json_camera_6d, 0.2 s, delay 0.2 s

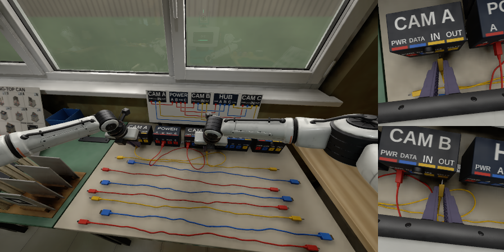R 93 120 648, 3 45 89, 100 6 -6, 12. L -281 99 674, 3 45 89, 100 6 -7, 12. Base. Camera 561, 0 -76 -65
{"right": {"position": [0.093, 0.120, 0.648], "rotation": [0.080, -0.892, 0.446, 0.996, 0.058, -0.064], "gripper": 0.012}, "left": {"position": [-0.281, 0.099, 0.674], "rotation": [0.081, -0.891, 0.447, 0.996, 0.057, -0.066], "gripper": 0.012}, "base": [0.000, 0.000, 0.000]}

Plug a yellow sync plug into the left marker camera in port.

{"right": {"position": [0.093, 0.115, 0.653], "rotation": [0.081, -0.892, 0.446, 0.996, 0.058, -0.064], "gripper": 0.000}, "left": {"position": [-0.280, 0.094, 0.678], "rotation": [0.081, -0.891, 0.447, 0.996, 0.057, -0.066], "gripper": 0.000}, "base": [0.000, 0.000, 0.000]}
